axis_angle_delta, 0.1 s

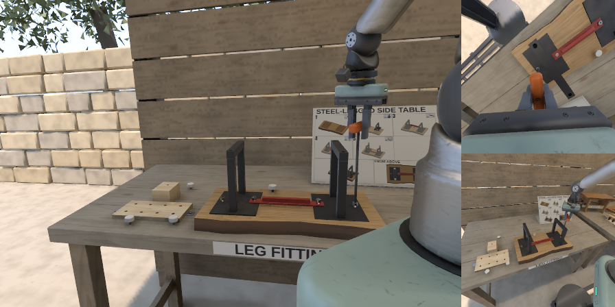R 399 -240 230, 0 0 -100, 95 30 0, 20. Camera -85 379 355, 86 -45 -22, -47 -88 -4

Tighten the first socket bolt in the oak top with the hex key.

position: 0.0 0.0 0.0; rotation: 0.26 -0.96 0.10 0.1; gripper: 1.0
